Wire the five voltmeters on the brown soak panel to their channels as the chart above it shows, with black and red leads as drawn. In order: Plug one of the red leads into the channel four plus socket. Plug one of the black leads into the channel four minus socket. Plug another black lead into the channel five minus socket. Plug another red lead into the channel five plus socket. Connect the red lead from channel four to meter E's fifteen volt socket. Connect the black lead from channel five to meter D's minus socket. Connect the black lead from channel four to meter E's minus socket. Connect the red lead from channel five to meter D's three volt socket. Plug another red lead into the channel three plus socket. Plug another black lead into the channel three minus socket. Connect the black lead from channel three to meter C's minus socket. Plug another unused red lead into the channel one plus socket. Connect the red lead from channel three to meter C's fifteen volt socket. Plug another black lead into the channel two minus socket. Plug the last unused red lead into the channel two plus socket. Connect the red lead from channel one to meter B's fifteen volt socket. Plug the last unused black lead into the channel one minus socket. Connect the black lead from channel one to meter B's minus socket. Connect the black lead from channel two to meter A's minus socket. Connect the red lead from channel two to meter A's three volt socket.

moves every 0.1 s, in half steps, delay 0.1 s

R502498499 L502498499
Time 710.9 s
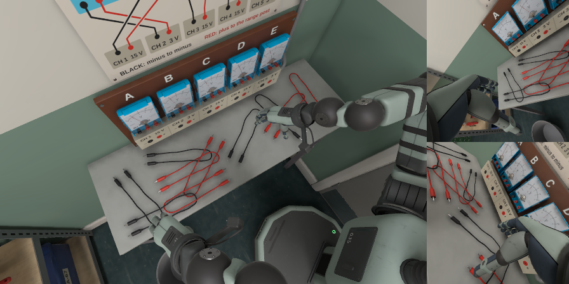C568 R545657327501600500416500554081t513490603i518589604m503590605r489590602e630605328 L480631253500600500584500446081t513510603i518411604m503411605r489410602e536597185

Lm500501500
Li498500500m500516499r500509501
Li497500500m500537488r500536496
Li496500500m501547468r502554473
Li497500500m502535463r502544457
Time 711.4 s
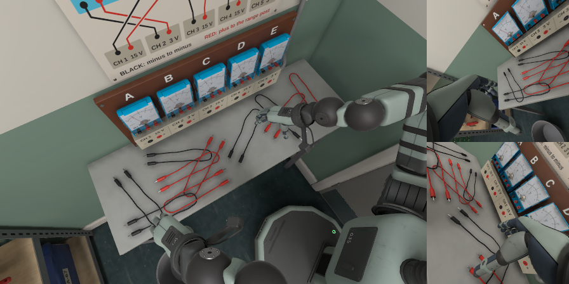C568 R545657327501600500416501554081t513490603i518589604m503590605r489590602e630605328 L480631253500600500584500446073t513510603i515411604m503439599r489435601e536597185

Lm501515473r502520462
hold
Lm500501494r500501494
Lr500499496
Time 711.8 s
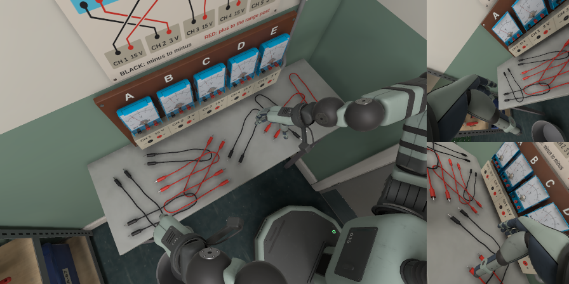C568 R545657327501600500416501554081t513490603i518589604m503590605r489590602e630605328 L480631253500600500584500446061t513511603i513411604m505463566r491467559e536597185

Rm500499500
Ri498500500m500484499r500491501
Ri496500500m500463488r500464495
Ri496500500m501453468r502447473
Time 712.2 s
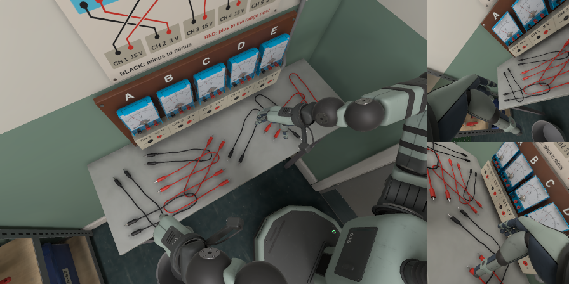C568 R545657327501600500416501554081t513490603i517589604m503579605r489584603e630605328 L480631253500600500584500446061t513511603i513411604m505464563r491466556e536597185

Ri497500500m502465463r502457456
Rr502481464
Rr501496482
Rm500499494r500499494
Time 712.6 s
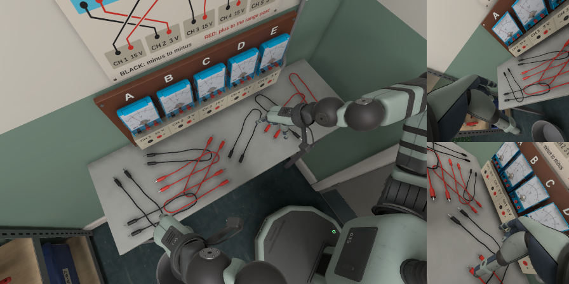C568 R545657327501600500416501554061t513490603i513589604m505537567r491534562e630605328 L480631253500600500584500446061t513511603i513411604m505464563r491466556e536597185

Rr500500495
R495500489t500503501i500497501m500500497 L507500496t500496501i500503501
R485500472t500507501i500493501 L514500491t500493501i500507501
R471498450t500509499i500491498 L524498482t500491499i499510498
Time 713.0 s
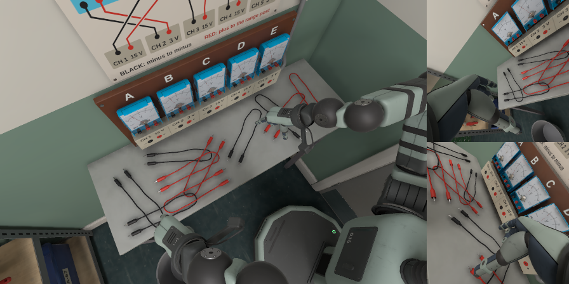C568 R544657325501600500416501554058t513491604i513587604m505536563r491534556e629605327 L481631253500600500584500446058t513508604i513413604m505464563r491466556e536597185

R458498430t500510494i500490493 L534498476t500490494i500510493
R460498428t500511489i500491489 L536498475t500489489i500509489
R468498442t500511488i500491489 L529500479t500490488i500509489
R481500467t500510491i500491493 L519500488t500490491i500509493
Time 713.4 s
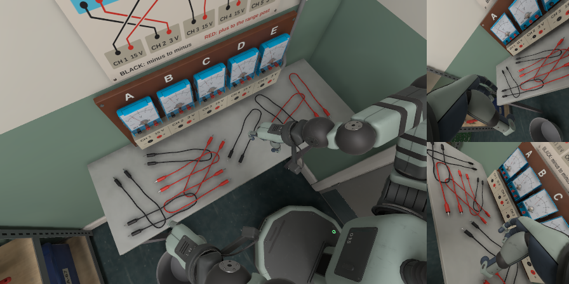C568 R536657312501600500416500554037t513505597i513572596m505536563r491534556e620601320 L487631249499600500584501447036t513494597i513428596m505464563r491466556e537596178

Rt501510496i501490497 Lt501490496i501510497
Rt501510498i501490499 Lt501490498i501510499
R503498501t501510500i501495500 L503498501t501491500i501505500
Ri501495500 Li501505500
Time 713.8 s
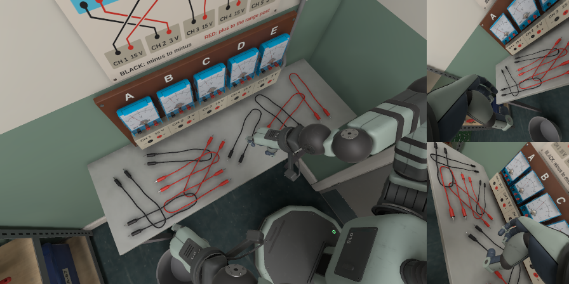C568 R534657310501600500416501554018t514518591i514561591m505536563r491534556e617600318 L488631248500600500584500446018t514483591i514440591m505464563r491466556e538596176

Rt499497500i500498500 Lt499503500i500502500m500500499
Rt500501498i501492497m500500498r500500498 L503498498t500498498i501508497m500500498r500500498
R503496498t500496500i500498500m500501500r500501500 L503496498t500503500i500502500m501500500r501500500
Rt501502500r500500501 Lt501498500m500500501
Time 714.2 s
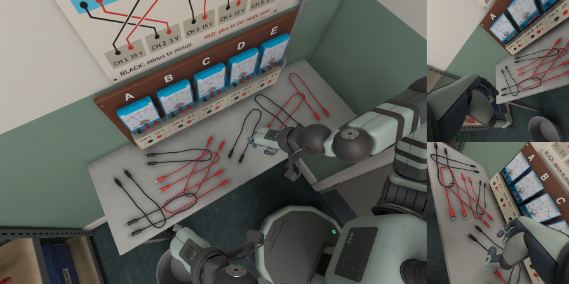C568 R534657310501600500416500554013t514520590i515555590m505536562r491534555e617600318 L488631248500600500584500446013t514480590i515445590m505464561r491466555e538596176

Rt500502500i500499501m500500501r500500501 L503498498t500499500i500501501m500500501r500500501
Rt500508497i501493497m500500498r500500498 Lt500492497i501507497m500500498r499500498
Rt500502500i500501500m500499500r500500499 Lt500498500i500499500m500499500r499500500
Rm500500501r500500501 L503498501m500500501
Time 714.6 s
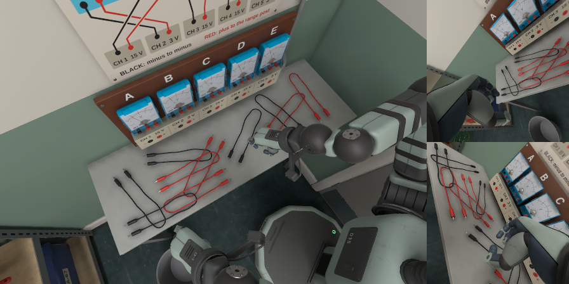C568 R534657309501600500416500554007t514524589i515552590m505537561r491534554e617599318 L489631248500600500584500446007t514476589i515448590m505464561r491466555e538596176

R503494501r500500501 L503494501r500500501
R503486501e496490505 L502484499e497488502
R503474501t500499500e494478506 L502474499e496476500
R502466499e495468503 L502466499e496466500
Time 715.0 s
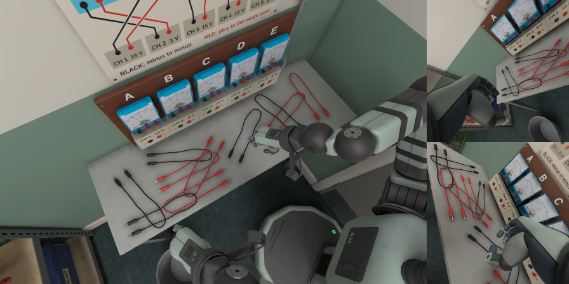C568 R534655310501600500416501554011t514523590i515556591m505537563r491534555e617599318 L488629248500600500584500447011t514477590i515444591m505464563r491466555e538595176

R502460499e497462499 L502460499e498462501
R502450499e498456497 L502450499e500456504
R502444499e500454496 L504444500e504454507
R502450499e499456498 L504450500e502456506
